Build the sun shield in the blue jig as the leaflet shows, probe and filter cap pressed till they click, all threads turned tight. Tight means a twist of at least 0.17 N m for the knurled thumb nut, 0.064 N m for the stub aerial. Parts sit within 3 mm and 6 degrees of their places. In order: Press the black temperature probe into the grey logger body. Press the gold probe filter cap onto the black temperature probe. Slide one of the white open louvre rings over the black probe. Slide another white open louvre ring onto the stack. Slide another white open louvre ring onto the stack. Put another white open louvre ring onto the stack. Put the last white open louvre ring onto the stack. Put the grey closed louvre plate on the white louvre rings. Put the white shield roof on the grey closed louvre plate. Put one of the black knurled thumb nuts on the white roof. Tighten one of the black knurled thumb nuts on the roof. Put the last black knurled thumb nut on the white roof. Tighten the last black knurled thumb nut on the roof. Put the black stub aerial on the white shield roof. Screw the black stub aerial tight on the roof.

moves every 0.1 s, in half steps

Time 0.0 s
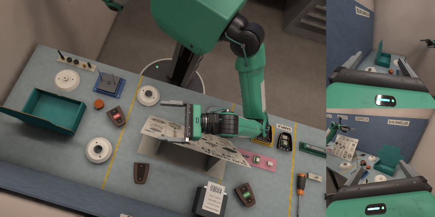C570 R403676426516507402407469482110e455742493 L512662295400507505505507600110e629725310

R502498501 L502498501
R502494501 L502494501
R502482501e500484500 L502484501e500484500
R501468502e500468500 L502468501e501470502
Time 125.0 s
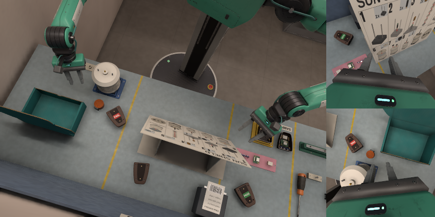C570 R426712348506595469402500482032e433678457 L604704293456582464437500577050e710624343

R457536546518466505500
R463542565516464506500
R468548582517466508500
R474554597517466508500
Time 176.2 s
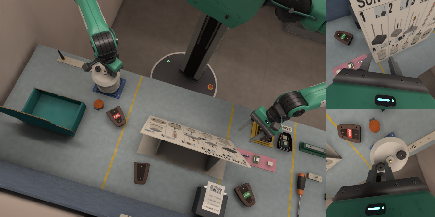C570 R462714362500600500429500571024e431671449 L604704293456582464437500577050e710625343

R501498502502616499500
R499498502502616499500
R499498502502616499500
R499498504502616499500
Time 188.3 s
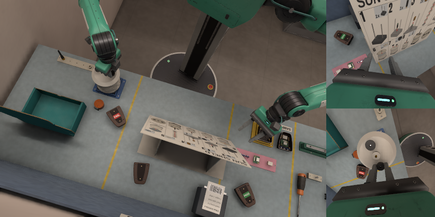C570 R462714362500600500552500585022e435679449 L604704293456582464437500577050e710625343

hold
R499498502
R499498502500492500510
R499498502500454500509
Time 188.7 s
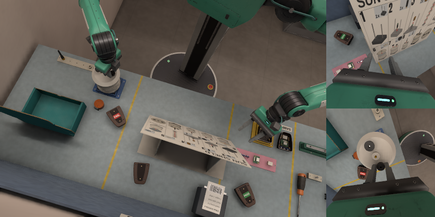C570 R462714362500600500552500585032e435679449 L604704293455582464437500577050e710624343

R501498502500412500500
R501498502498388501500
R501498504498384499500
R501498504498384501500
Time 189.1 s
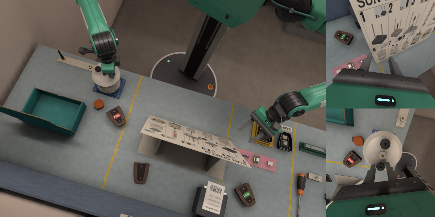C570 R462714362500600500484500599031e432674449 L604704293456582464437500577050e710625343

R499498502498384501500
R499498502498384501500
R501500502498384501500
R502498501498384501500
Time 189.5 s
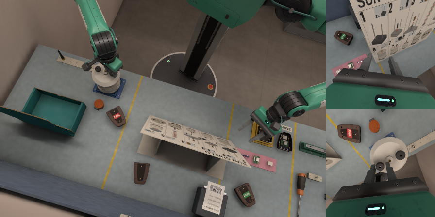C570 R461714362500600500416500554031e430669449 L604704293456582464437500577050e710625343

R501498502498384501500
R499498502498384501500
R499500504500384500500
R501498504500384500500
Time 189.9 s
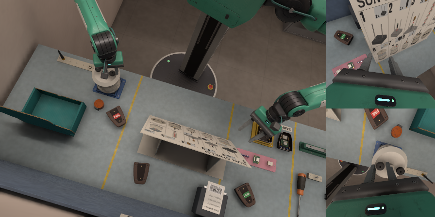C570 R461714362500600500403500474031e428665448 L604704293456582464437500577050e710625343

R501498502498384499500
R501498502498384499500
R499498502498386501500
R501498502498384501500
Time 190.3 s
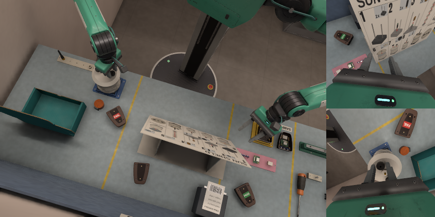C570 R461714362500600500454500411031e427662448 L604704293456582464437500577050e710624343

R501498502498384501500
R501500504500384500500
R499498504500384500500
R499498502498384501500
